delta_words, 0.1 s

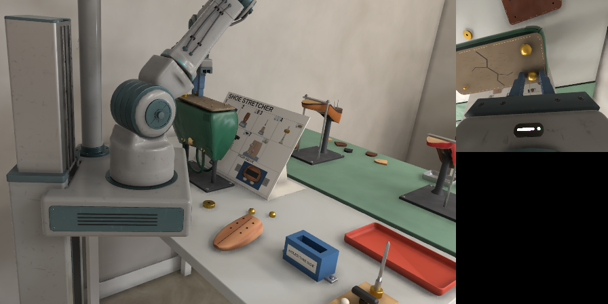R -84 268 1413, 1 100 0, -53 0 85, 31. Base. Camera 555, 3 32 95, 100 -9 0

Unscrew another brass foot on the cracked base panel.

R up 1 tipaway 1 cw 30 B500500500
